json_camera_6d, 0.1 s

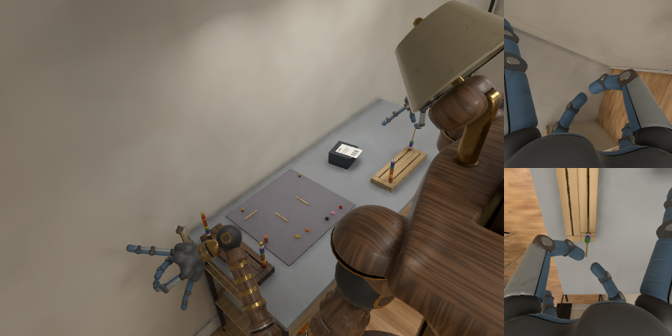R 793 -212 1698, 10 76 64, 4 -64 77, 24, tips 0 -22 162, 146 0 157, -1 21 163, -142 0 161. L -313 365 1122, -85 51 8, -13 -37 92, 12, tips 0 16 163, 144 0 159, 0 -16 163, -143 0 160. Base. Camera 2023, -10 -77 -63
{"right": {"position": [0.793, -0.212, 1.698], "rotation": [-0.994, 0.053, 0.095, 0.039, -0.643, 0.765], "gripper": 0.024, "thumb": [0.000, -0.022, 0.162], "index": [0.146, 0.000, 0.157], "middle": [-0.001, 0.021, 0.163], "ring": [-0.142, 0.000, 0.161]}, "left": {"position": [-0.313, 0.365, 1.122], "rotation": [-0.502, -0.775, -0.384, -0.133, -0.369, 0.920], "gripper": 0.012, "thumb": [0.000, 0.016, 0.163], "index": [0.144, 0.000, 0.159], "middle": [0.000, -0.016, 0.163], "ring": [-0.143, 0.000, 0.160]}, "base": [0.000, 0.000, 0.000]}

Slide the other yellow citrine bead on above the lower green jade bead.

{"right": {"position": [0.755, -0.206, 1.668], "rotation": [-0.994, 0.044, 0.098, 0.048, -0.637, 0.770], "gripper": 0.023, "thumb": [0.000, -0.022, 0.162], "index": [0.145, 0.000, 0.158], "middle": [-0.001, 0.022, 0.162], "ring": [-0.146, 0.000, 0.157]}, "left": {"position": [-0.313, 0.365, 1.122], "rotation": [-0.502, -0.775, -0.384, -0.133, -0.370, 0.920], "gripper": 0.012, "thumb": [0.000, 0.016, 0.163], "index": [0.146, 0.000, 0.157], "middle": [0.000, -0.015, 0.162], "ring": [-0.147, 0.000, 0.156]}, "base": [0.000, 0.000, 0.000]}
